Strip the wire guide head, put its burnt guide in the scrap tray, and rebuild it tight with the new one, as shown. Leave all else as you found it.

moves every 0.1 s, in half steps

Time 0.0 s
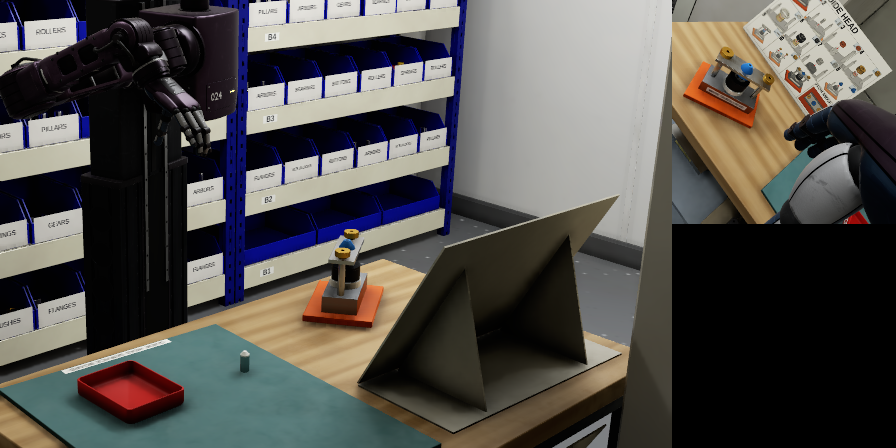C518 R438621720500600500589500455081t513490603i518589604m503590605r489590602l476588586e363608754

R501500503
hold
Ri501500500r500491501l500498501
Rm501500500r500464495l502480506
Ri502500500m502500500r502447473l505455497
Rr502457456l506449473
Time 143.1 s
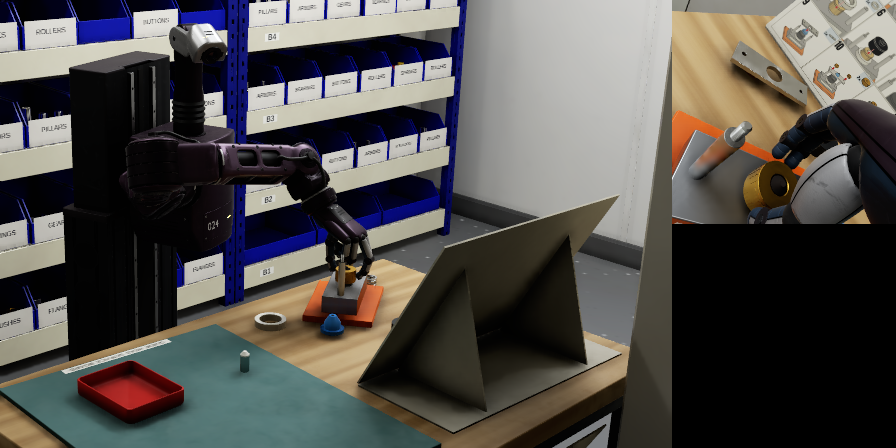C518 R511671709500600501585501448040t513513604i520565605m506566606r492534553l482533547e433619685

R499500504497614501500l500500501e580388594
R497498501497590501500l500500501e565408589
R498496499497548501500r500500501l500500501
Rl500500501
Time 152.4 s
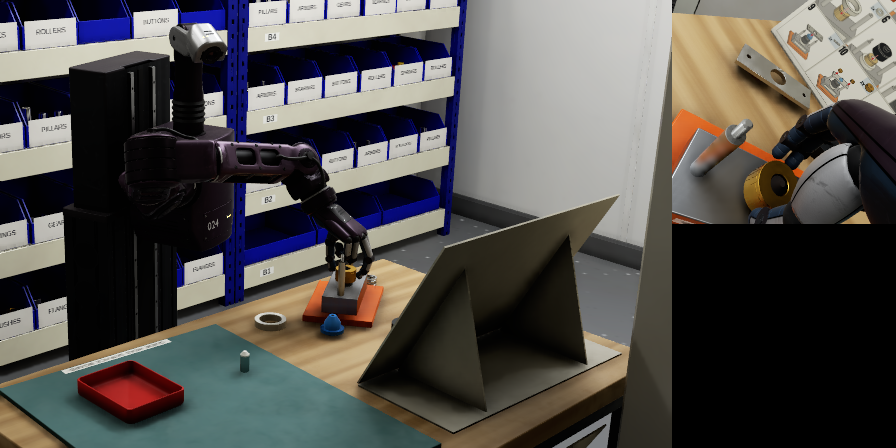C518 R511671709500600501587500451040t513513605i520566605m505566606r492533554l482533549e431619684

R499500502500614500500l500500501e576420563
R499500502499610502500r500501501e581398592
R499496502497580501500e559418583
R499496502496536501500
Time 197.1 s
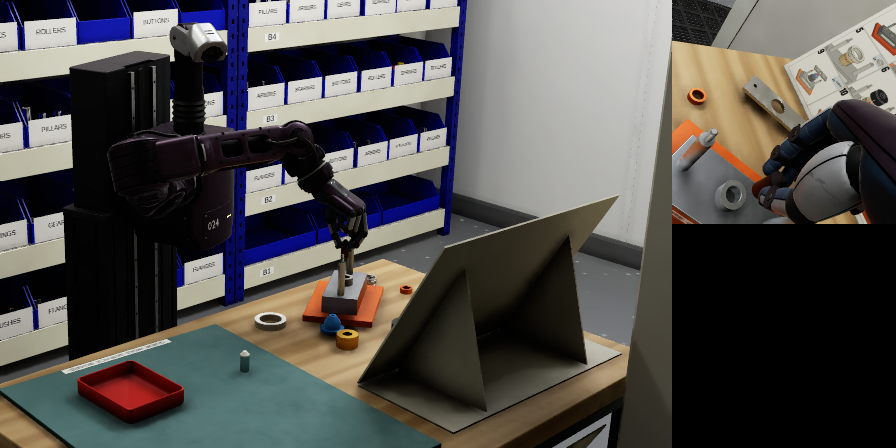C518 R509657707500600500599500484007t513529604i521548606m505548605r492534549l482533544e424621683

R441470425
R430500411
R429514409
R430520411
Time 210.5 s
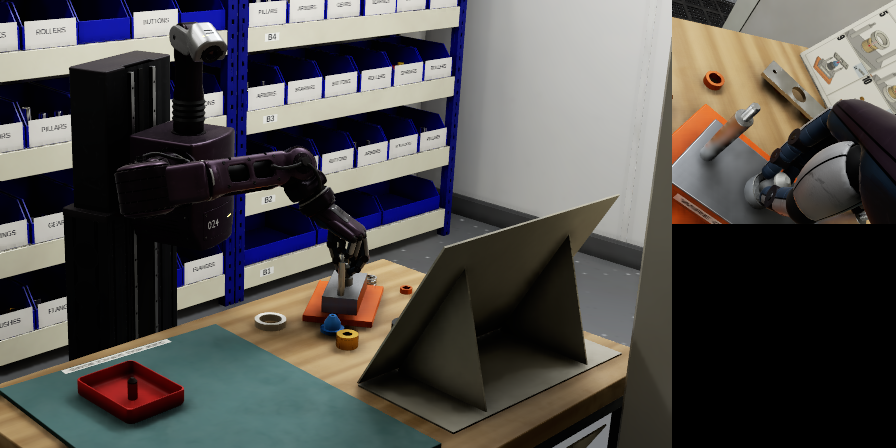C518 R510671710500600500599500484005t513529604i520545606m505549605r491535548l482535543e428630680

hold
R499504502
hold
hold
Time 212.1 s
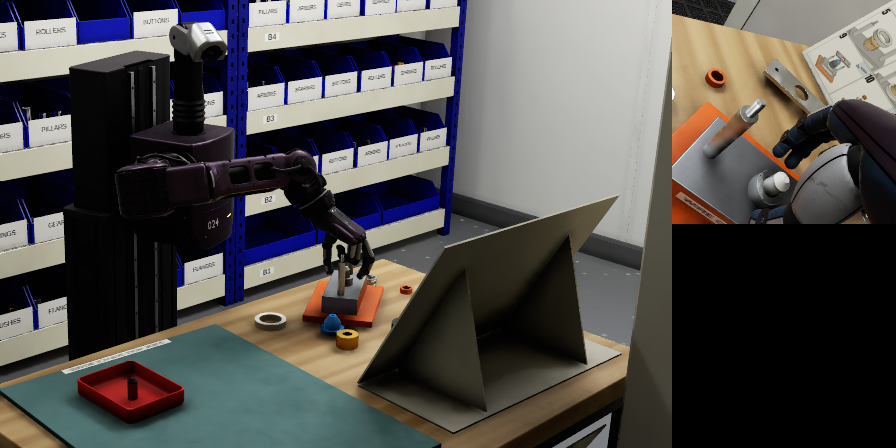C518 R510672710500600500599500484042t512512605i520567605m506566605r492534555l482532549e428630680

R499484502l500501501
R499456502e496478507
R504428506
R515410513
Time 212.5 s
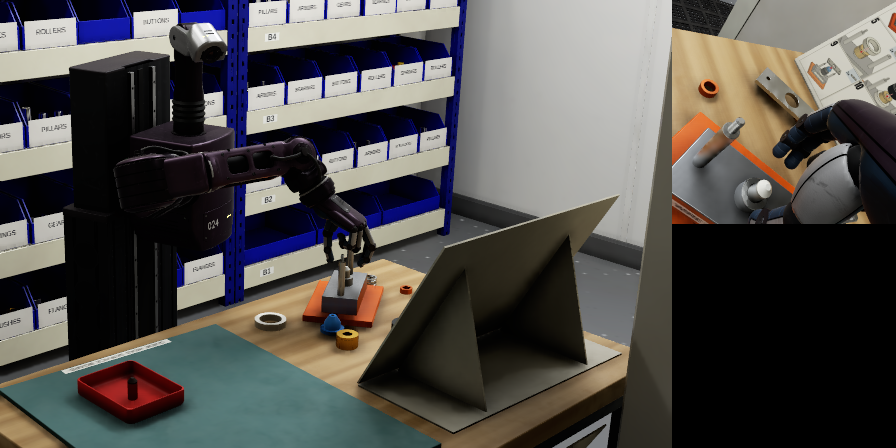C518 R511664710500600500599500483042t512512605i520567605m506566605r492534555l482533550e428626681

R535422527
R561458544
R581492554e583468534
R589514561e589476538
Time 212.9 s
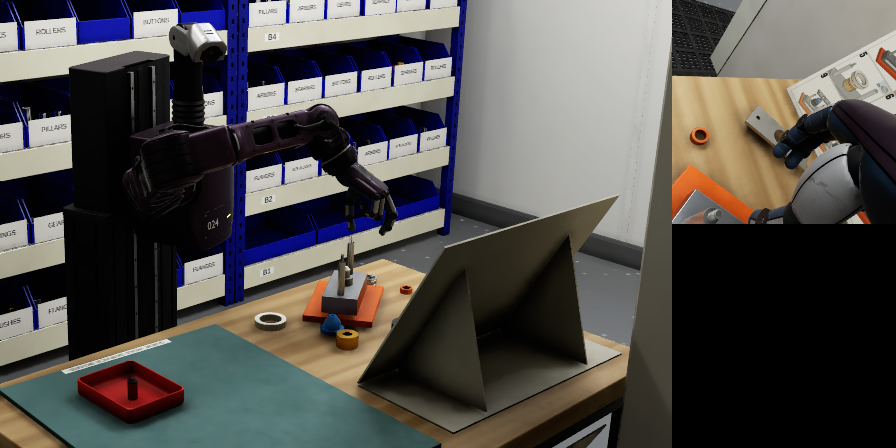C518 R522654717499600500599501484042t512512605i520567605m506566605r492534555l482533550e441618687

R584532558e586490539
R575550552
R558566540
R535576527
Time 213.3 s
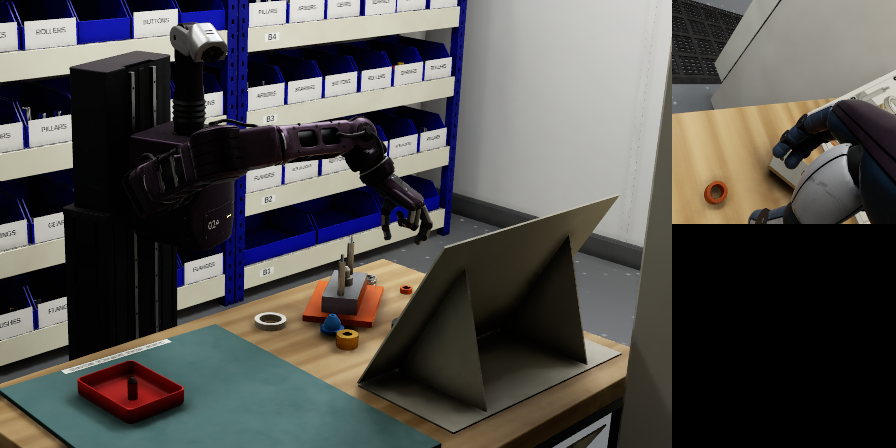C518 R537663728499600500599501483042t512512605i520567605m506566605r492534555l482533550e457619695

R516578514
R504568506
R499546504e506516496
R497520503
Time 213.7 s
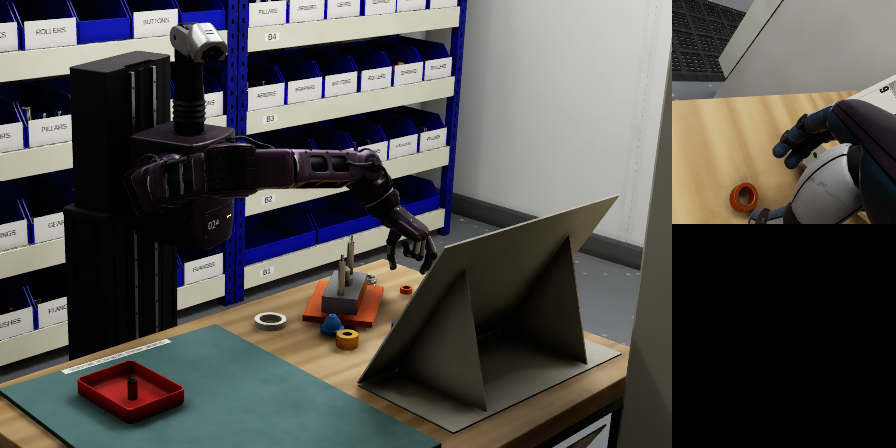C518 R539677729499600500599501483042t512512605i520567605m506566605r492534555l482533550e461624694

R499504504
hold
hold
R499522502t500505500i500495500m500495500
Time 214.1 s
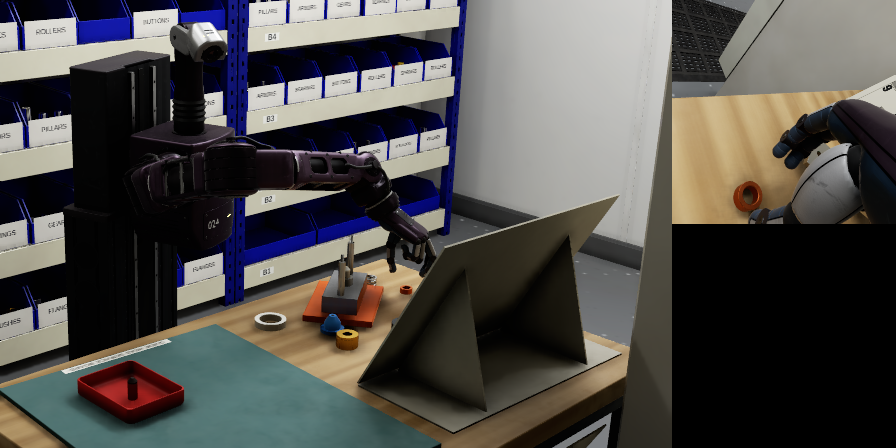C518 R539678730500600500599500483042t512512605i520566605m506566605r492534555l482533550e461624694

R497542501
R497544501t500505500i500495500m500495500
R499532504t500505500i500495500m500495500
R499516504t500505500i500495500m500495500
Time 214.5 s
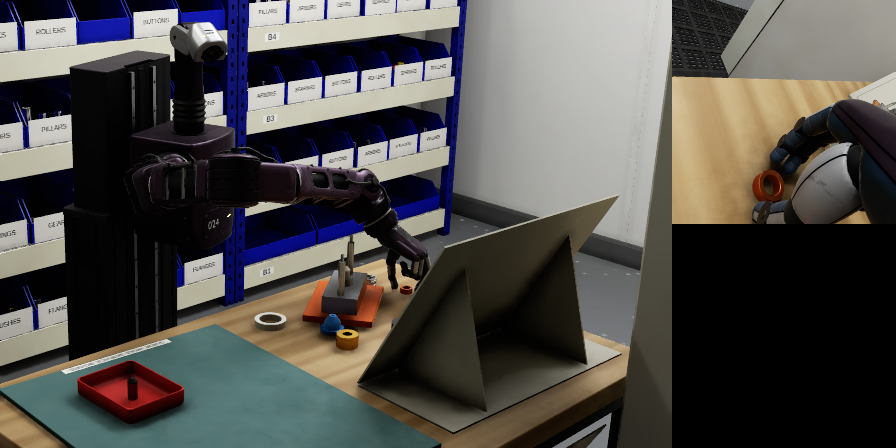C518 R539686730500600500599501483028t512518605i520559605m505559605r492534555l482533550e463628693

Rt500505500i500495500m500495500
R499500502t500506500i500495500m500494500
Rt500506500i500495500m500495500
Rt500506500i500495500m500494500
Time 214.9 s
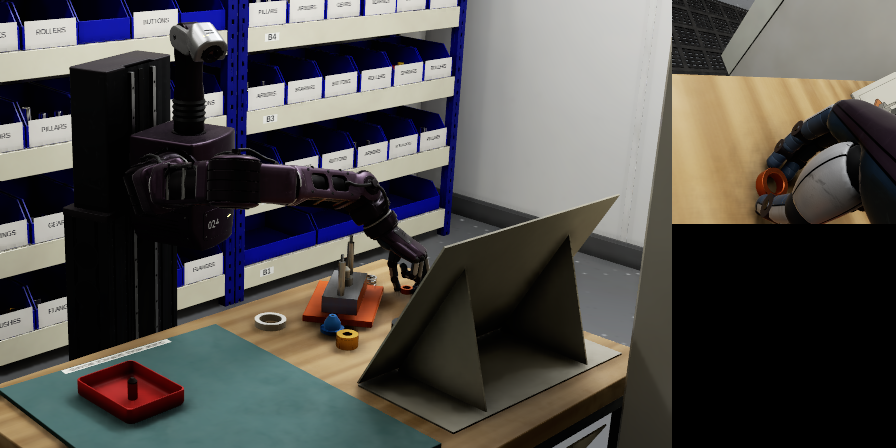C518 R539686730500600500599500483018t512523605i520554606m506554606r492534555l482533550e463629693

Rt500503499i500499500m500498499
Rt501508498i499498499m500497498
Rt501513496i499496498m499495497r500500498l500500498
R499496502t501514496i499494498m499494497
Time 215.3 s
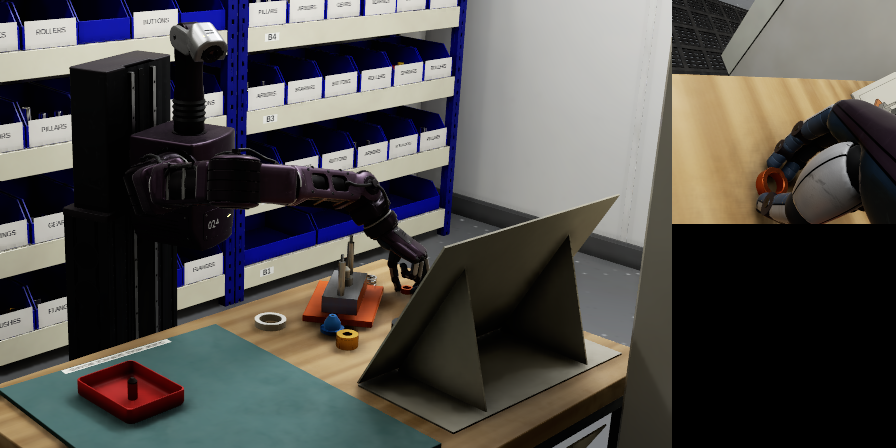C518 R539686730500600500599500484016t513524605i520554605m505553605r492534554l482533549e463629693

R499476502r500500497l501500498
R499452502i499493498m500493497l501501498
R497428501m500493498r500500498e485462506
R494412500e481456506
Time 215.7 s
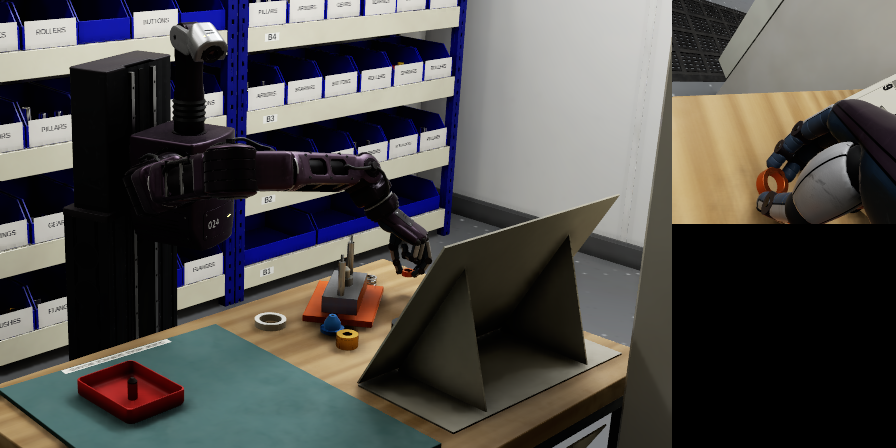C518 R539675729500600500599500484016t513525605i520554605m505553605r492534552l483534546e461625694

R478410489r500500498l500500498e465460497
R460418474e448470485
R438442458e428486470
R424468449r500501498l500501498e416502461
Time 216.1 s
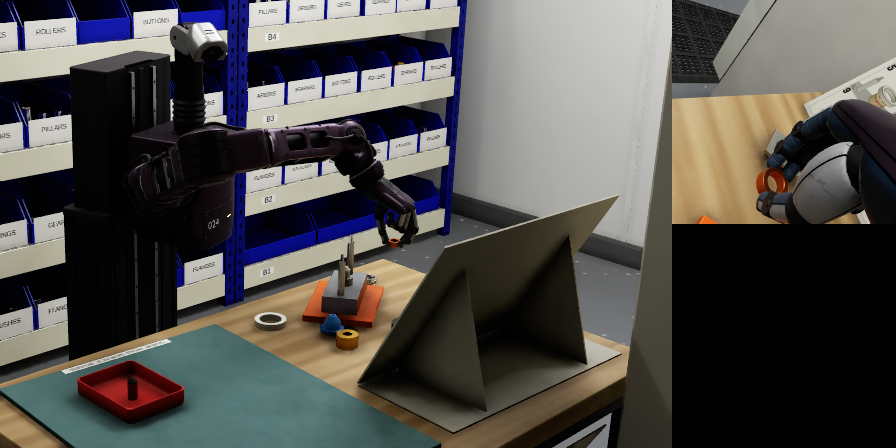C518 R530661723500600500599500484016t513525605i520554605m505553606r492534550l482534545e451618691

R417486445e410514460
R422496449
R430506456
R444514465t500513496r500501499
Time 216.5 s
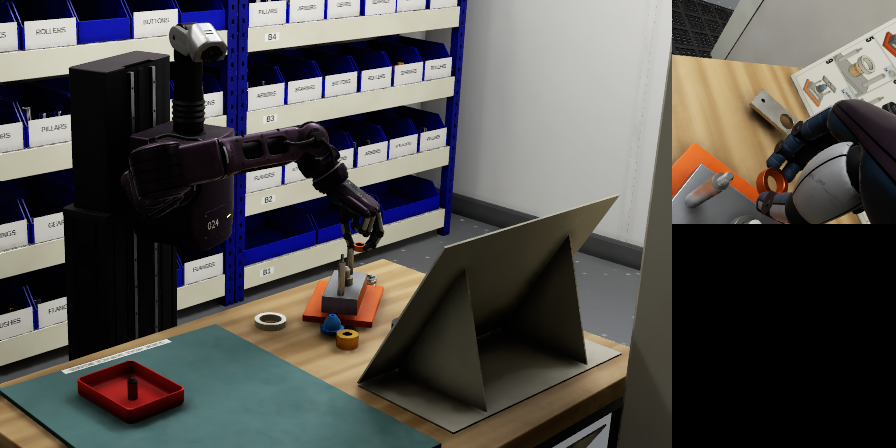C518 R514661712500600500599500484016t513525605i520554605m505553606r492535548l482534543e434623683

R462524475
R479528487
R491520497
R497508501
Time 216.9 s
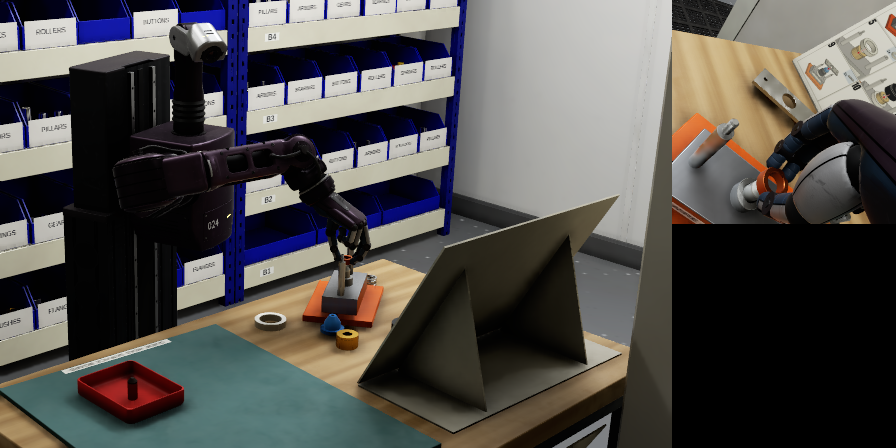C518 R510665709500600500599500484016t512525605i520554605m505553606r492535548l482535543e428627681

hold
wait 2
R499502502
R499506504499500497500
R499508504
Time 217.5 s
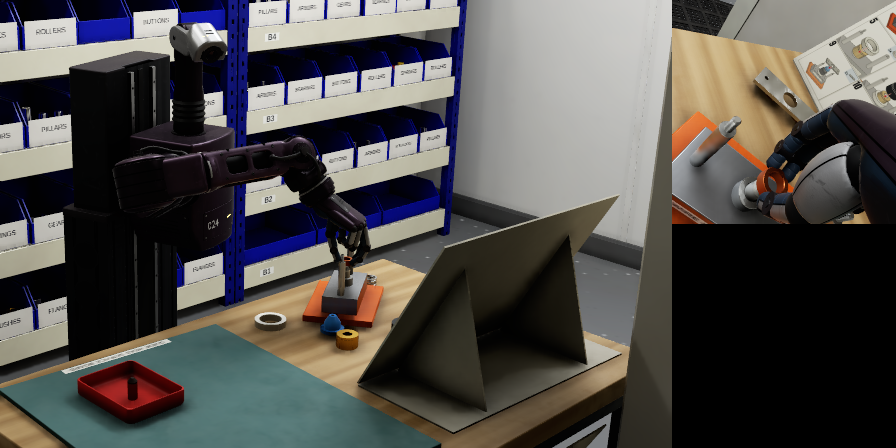C518 R510666709500600500599500484016t512525605i520554605m505553606r492535548l482535543e428628681

R499508502500500500500
R501510503
R501510503
R499510502
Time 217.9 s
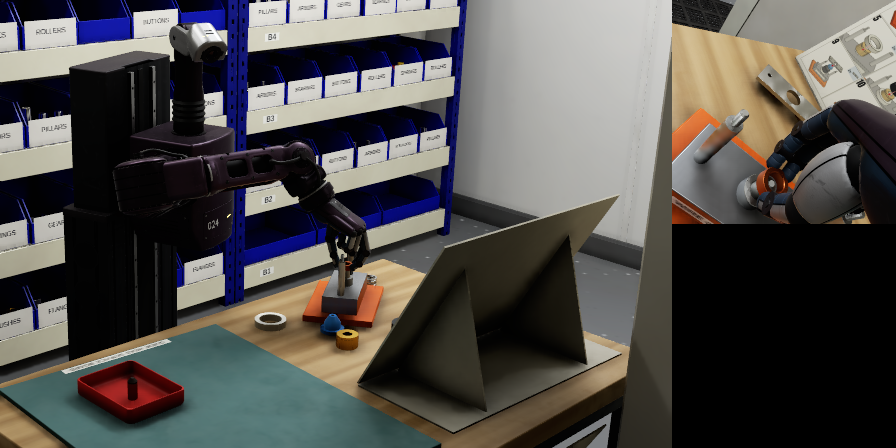C518 R510668709500600500599500484016t512525605i520554605m505553606r492535548l482535543e428628680

R499510502
R499510504
R501510504
R499510502
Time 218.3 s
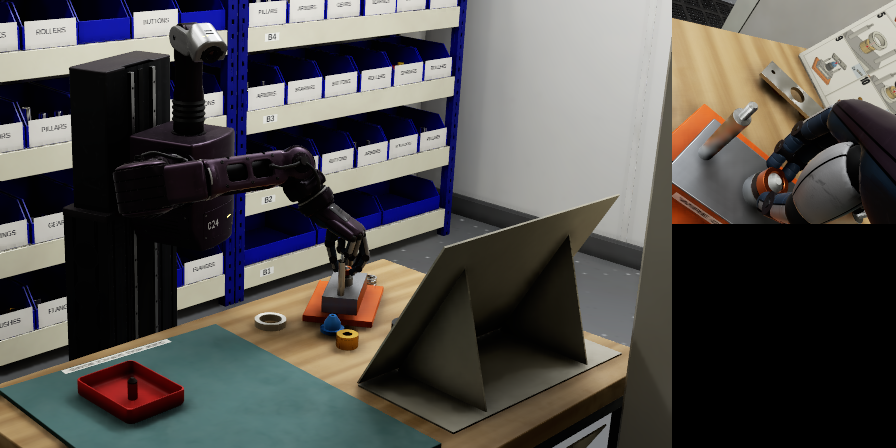C518 R510671709500600500599500484016t512525605i520554605m505553606r492535548l482535543e428629680

R499508502
R499504502
hold
hold
Rt500509498i499495499m500495498
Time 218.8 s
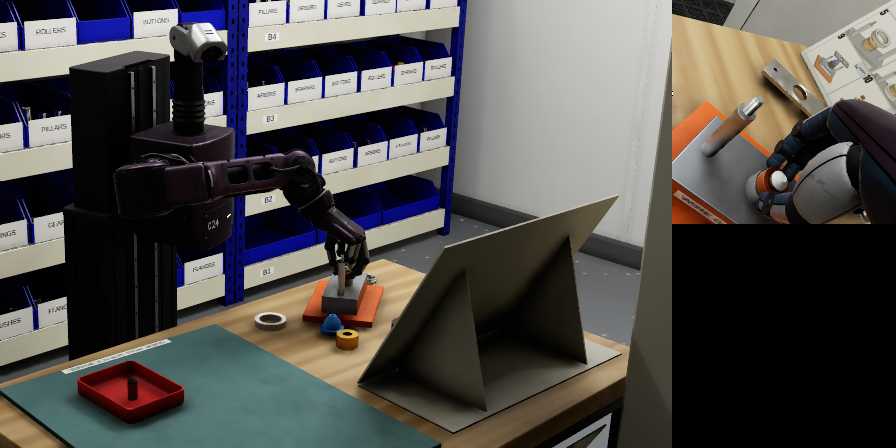C518 R510672709500600500599500484016t512525605i520554605m505553606r492535548l482535543e428630680

Rt500503499i500498499m500498499
Rt500499500i500501500m500501500
Rt500497500i500503500m500503500
Rt500496500i500505500m500505500
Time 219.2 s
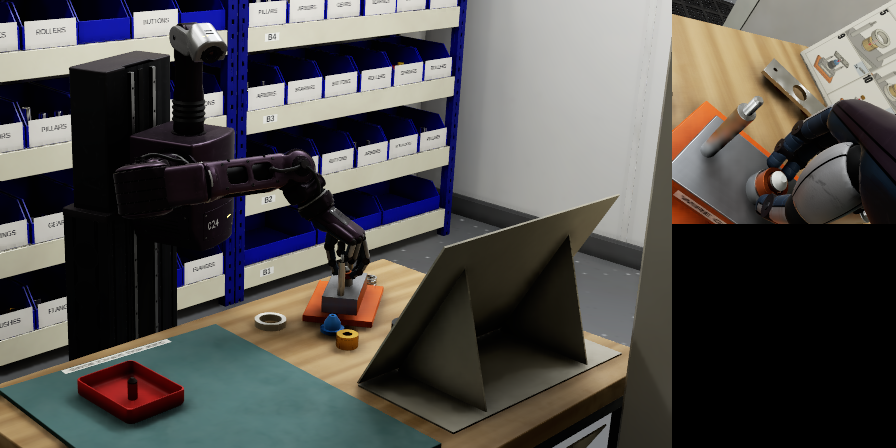C518 R510672709500600500599500484020t512523605i520555605m505555606r492535548l482535543e428630680

Rt500484499i500517500m500517499r500498502l500500502
Rt500484500i500516500m500517500r500499505l500499503
Rr500499505l500499505
Rl500499504
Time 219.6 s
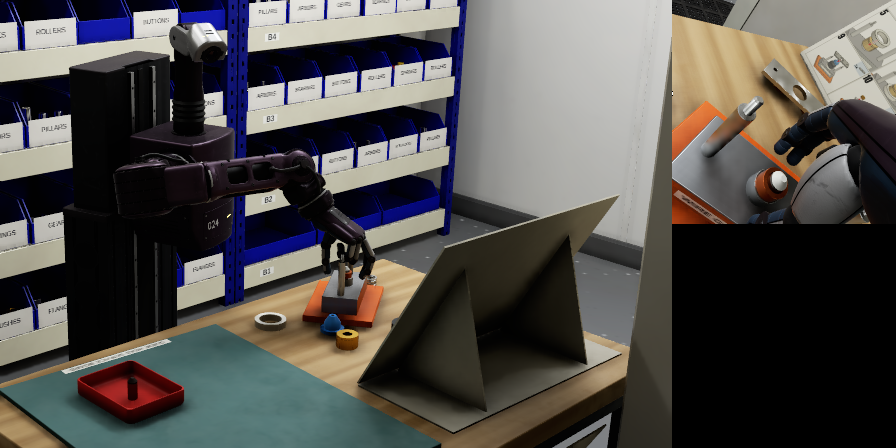C518 R510672709500600500599500484052t512507605i520571605m505572606r492534552l482534546e428630680

Rr500500502l500499503
Rr500500502
Rl500500501
R499494502r500500502
R499468502e496482505
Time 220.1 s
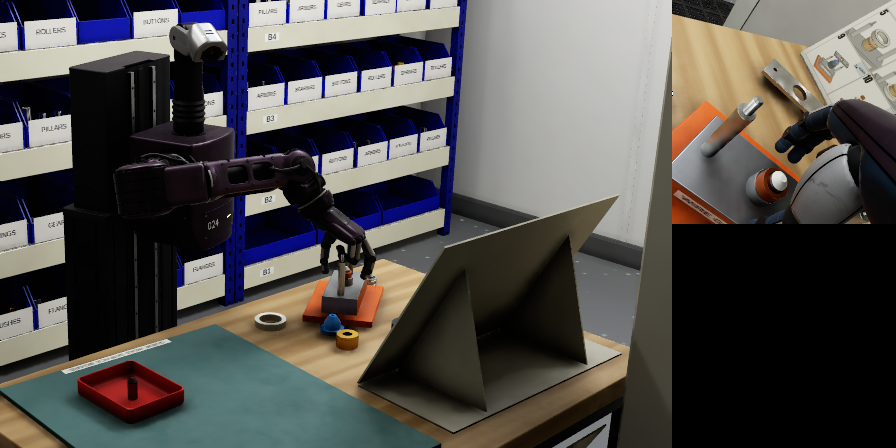C518 R510672709500600500599500484055t512505605i520572605m505573606r492534555l482533549e428630680

R501436498
R502418482l501500501
R501424460
R502470431
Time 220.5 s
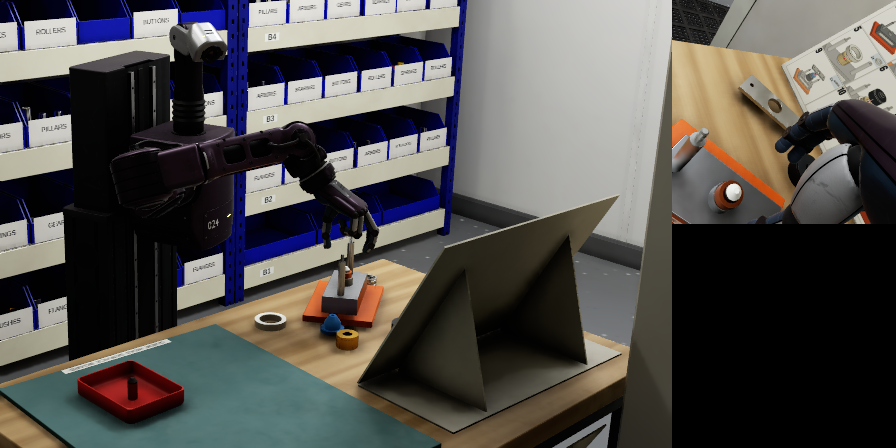C518 R510657705500600500599500484055t512505605i520572605m505573606r492534556l482533550e426625681

R503520408
R503554398
R502560399e480534489
R503558408
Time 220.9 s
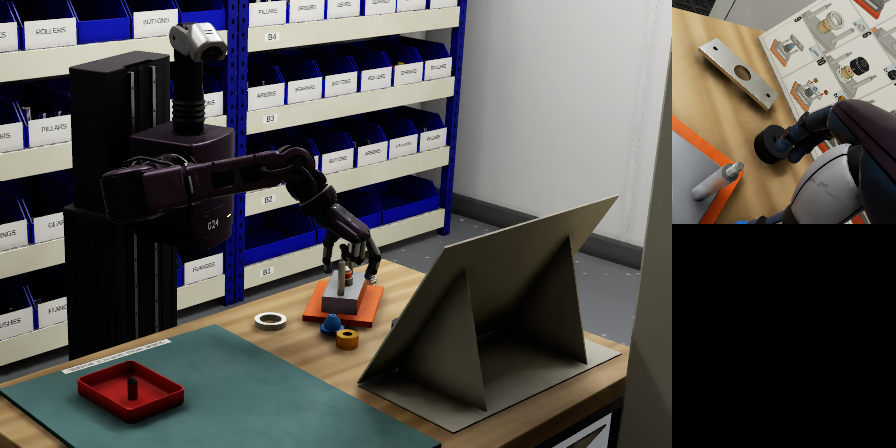C518 R511665685500600501599500484055t512505605i520572605m505573606r492534556l483533550e423632679

R503552417
R502544431
R501534446
R499518470
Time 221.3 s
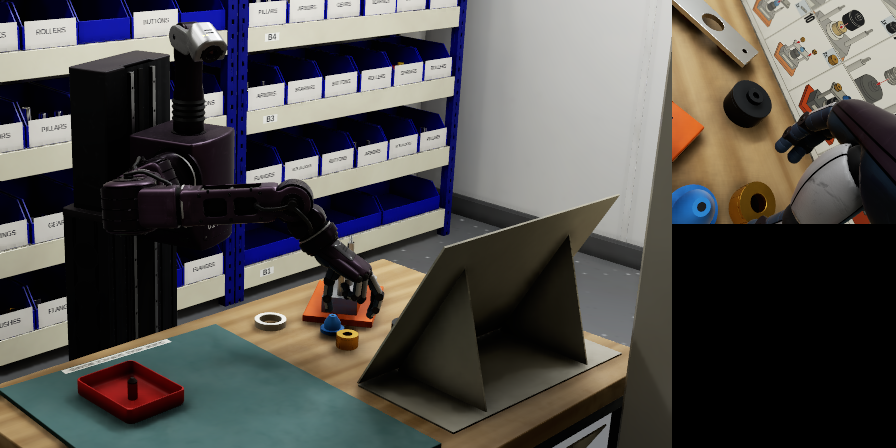C518 R512674669500600501599500484055t512505605i520572605m505573606r492534556l483533550e423637678

R499506491
hold
hold
R499520502t500504500i500495500m500495500
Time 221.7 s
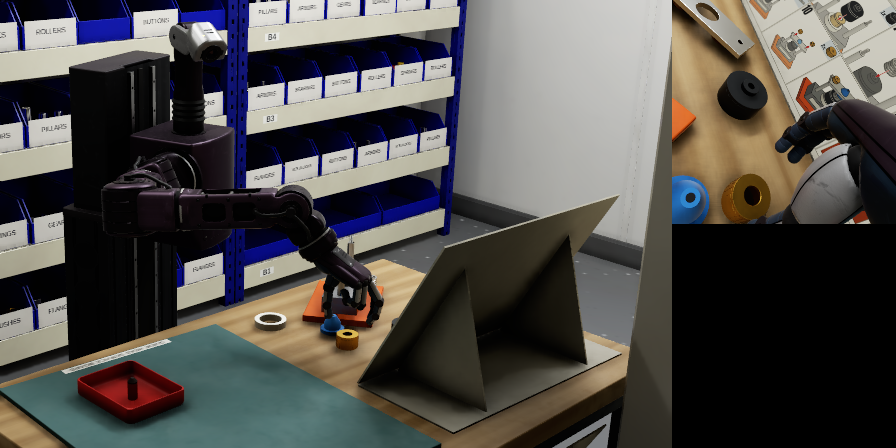C518 R512675668500600500599500484055t512505605i520572605m505573606r492534556l483533550e423637678

R499542502
R499546502i500495500m500495500
R499532502t500503500i500495500m500494500
R499516504t500504500i500495500m500494500
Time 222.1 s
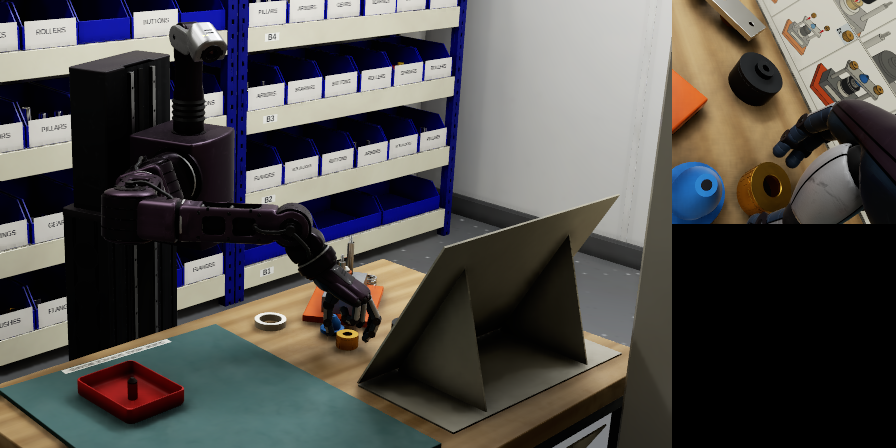C518 R512683668500600500599500484045t512509605i520566605m505567606r492534556l483533550e422640677

Ri500495500m500494500
Rt500504500i500495500m500494500
Rt500505500i500495500m500494500
Ri500495500m500494500
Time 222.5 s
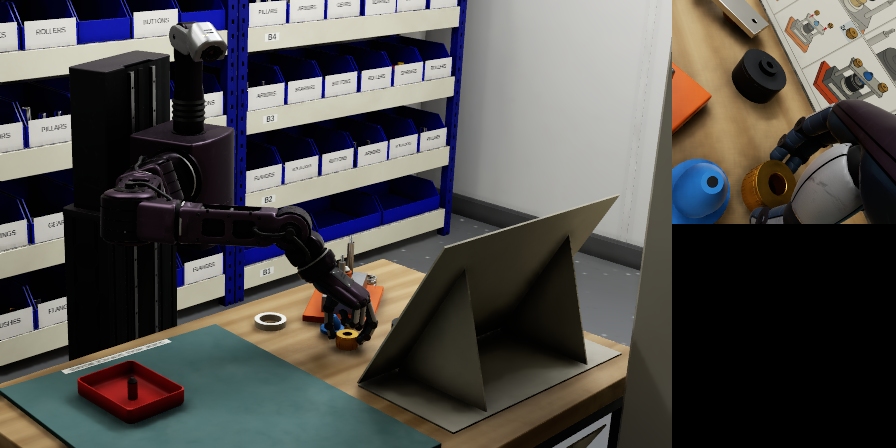C518 R512684668500600500599500484033t512514605i520560605m505559606r492534556l483533550e422640677

Rt500502500i500495500m500499499
Ri500499500m500498499
Rt501509498i499498499m500495498r500500499l500500499
R499494502t501515497i499495499m500492498r500500497l500500498
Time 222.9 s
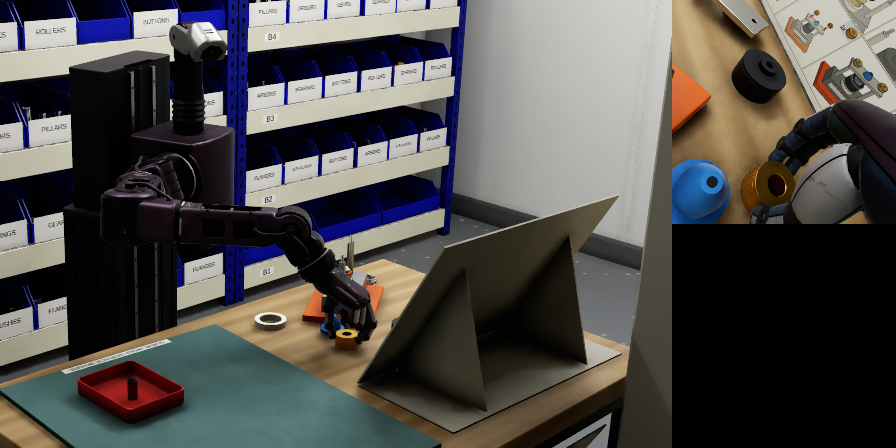C518 R512684668500600500599500484030t513515605i520558605m505558605r492534555l482533550e422640677

R501476503500498500500i499495499m500493498
R501452504500494500500i499494499m500492498l500500498
R499428516500478500500r500500498l501500498e501478504
R499414529498462499500t500514497i499493498m500492497r500500498e504474506
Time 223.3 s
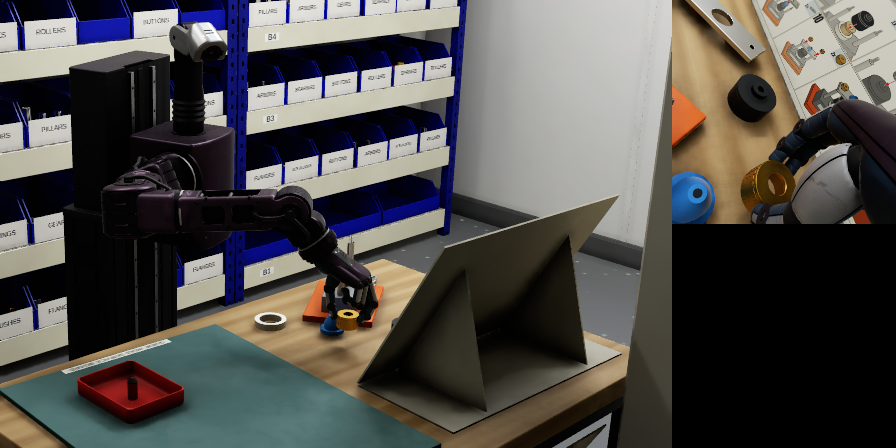C518 R512673670500600500600500494029t513516604i520558605m505558606r492534552l483533547e422638678

R499412548498454499500t500516497m500491497r500500498l500500498e511472506
R499420567500452500500t501518496i499492498m500490496r500500498l500500498e515472507
R501428580500452500500r500500498
R499434586499454502500r500500498l500500498
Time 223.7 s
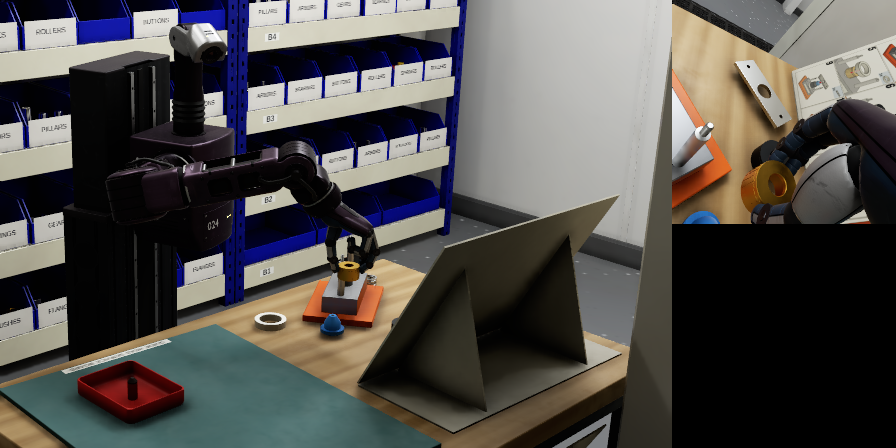C518 R511658683501600499596499528029t512516604i520557605m505557606r492534550l482533545e425632679

R500436589499452502500m500491497r499501498
R499436590502452501500
R499444592502452501500e528460516
R497458590502452501500e523456518
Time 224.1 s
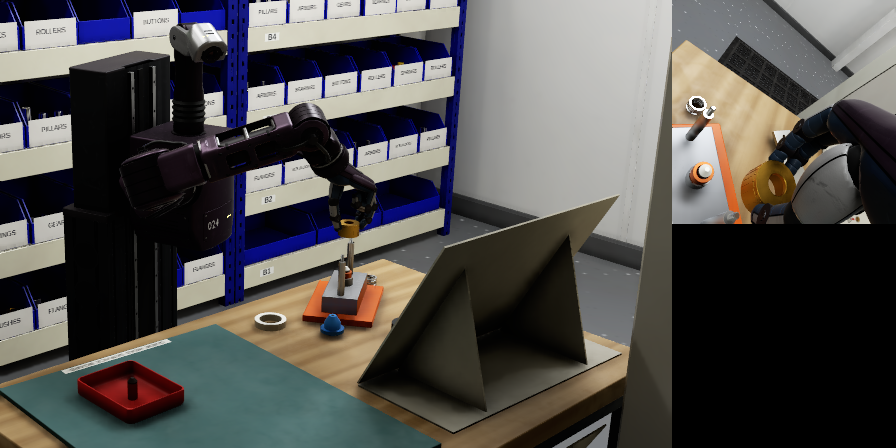C518 R511645701501600500581500559029t512516604i520557605m505558606r491535548l482533544e431626682

R499504571500454500500r500501499l500501499e520478511
R499554546499456502500e515512499
R501576522501460503500
R501574509502468501500
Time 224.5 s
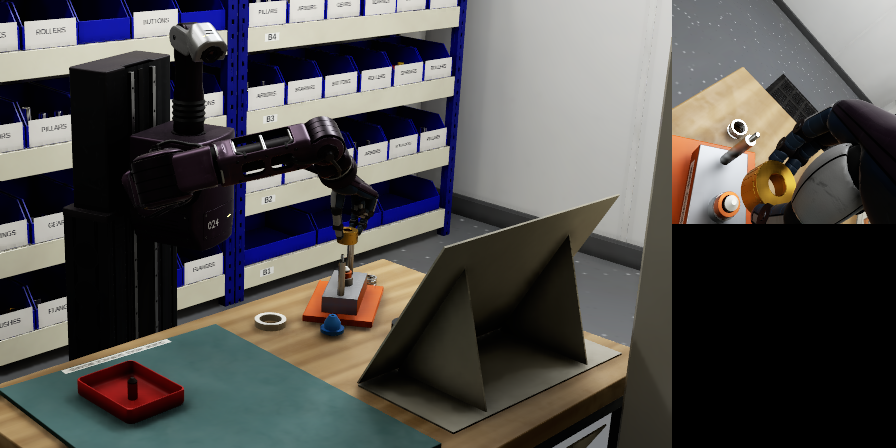C518 R511656710500600500559500580029t512516604i520557605m505558606r491535547l482534543e435625683

R499560502500482500500
R497542501500494500500
R499522504
hold
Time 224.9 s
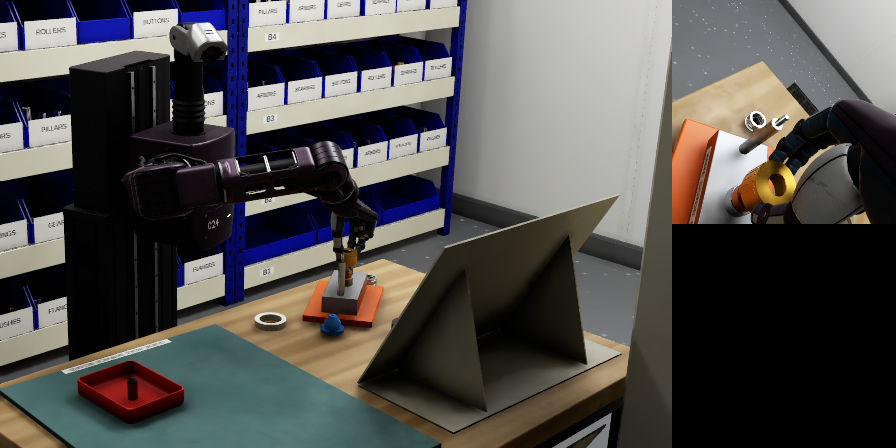C518 R511663710500600500555500583029t512516604i520557605m505558606r491535547l482534543e436630681

R499500502
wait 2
R499500502
R497504503
R497508503
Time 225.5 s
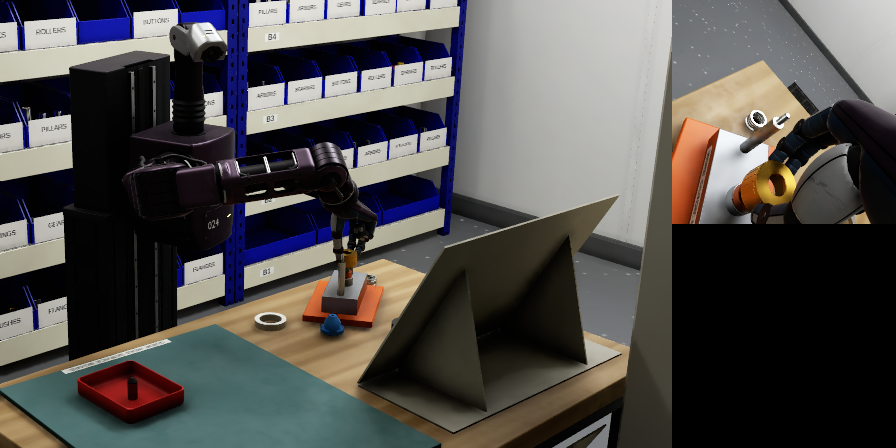C518 R511664710500600500555500583029t512516604i520557605m505558606r491535547l482534543e435631681

R499508502
R499508502
R499508502
R499510502
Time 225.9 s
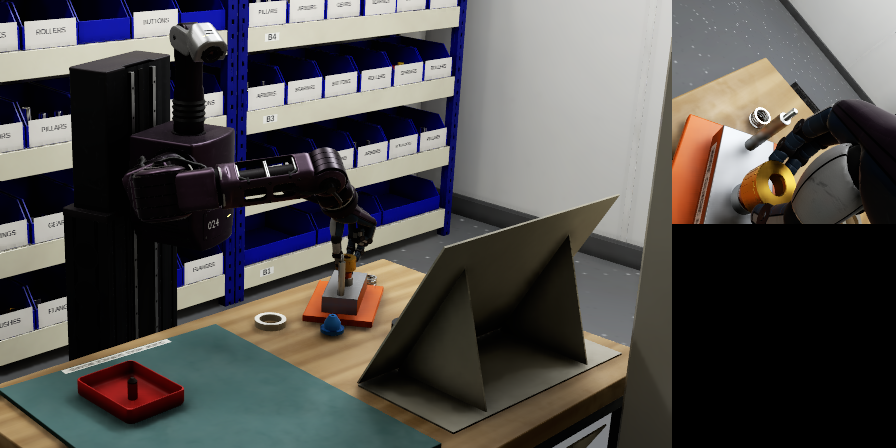C518 R511666709500600500555500583029t512516604i520557605m505558606r491535547l482534543e435632681

R499508502
R499508502
R499508502t500517496i500492498r500501499l500501500
R499510504
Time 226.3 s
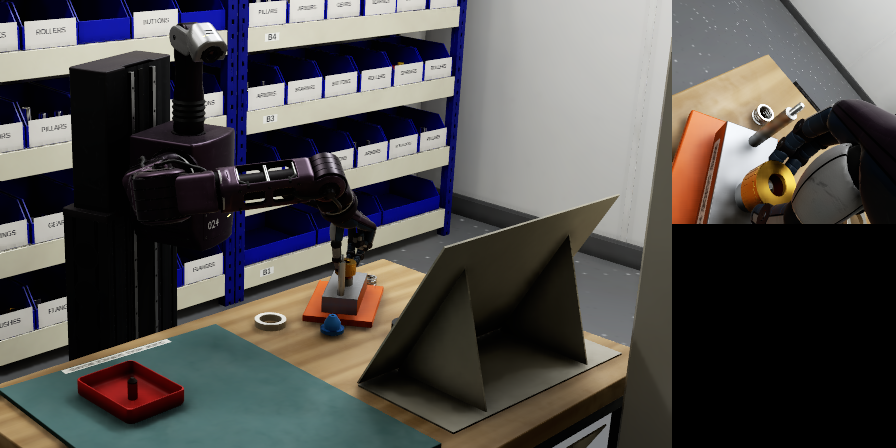C518 R511668709500600500555500583029t512516604i520557605m505558606r491536547l482534543e435633680

R499510504
R501508503e500500500
R501506503e497494501
R499504502e498500499
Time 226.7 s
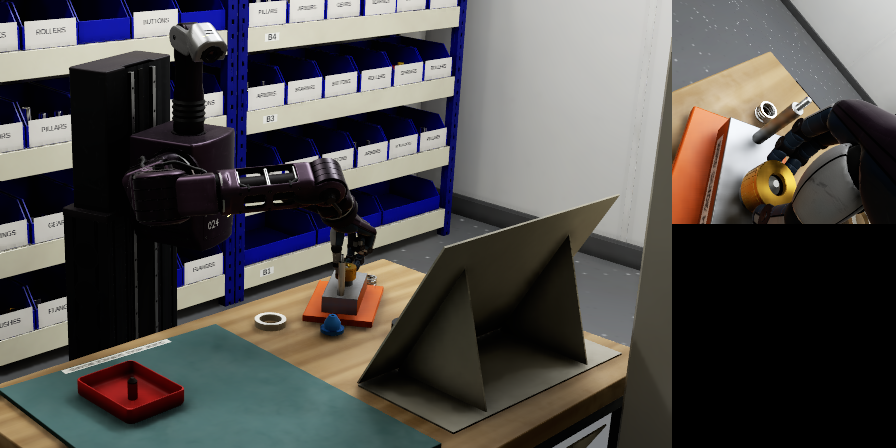C518 R511670710500600500555500583029t511516604i521557605m505558606r492536547l482535543e435632680

Re498502499
R499500502
hold
Rt502517497
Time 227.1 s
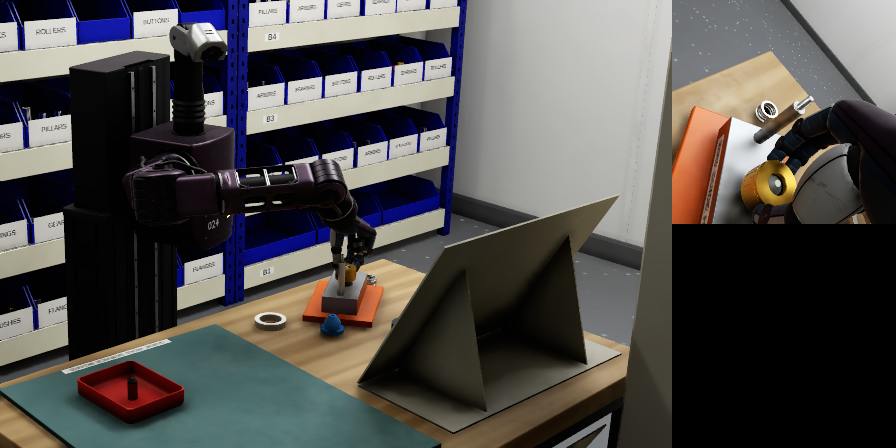C518 R511671710500600500555500583029t511516604i521557605m505558606r492536547l482535543e435633680

R499500502500512500500
R500500500500530500500
R498500499498564499500
R498500499497594501500t503517496i498492498e449476500
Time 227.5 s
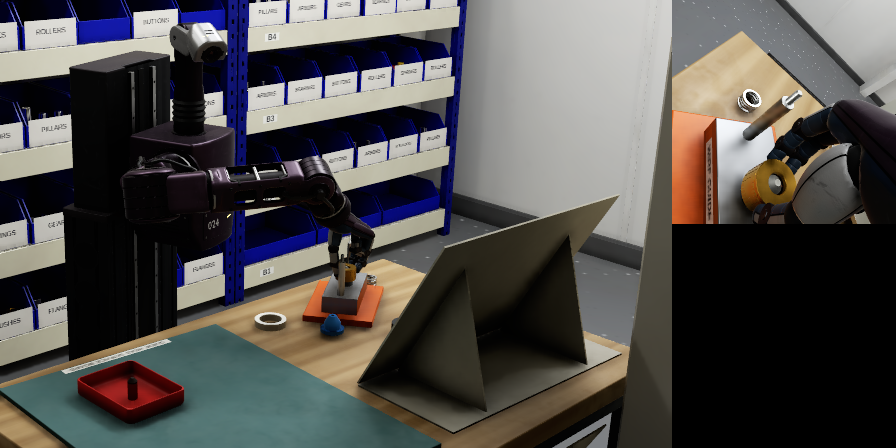C518 R511671709500600499579500562028t511517605i521557605m505558606r492536547l482535543e431632680

R497500501500608500500
R499500502501606498500
R499500502501606498500
R499500502500608500500
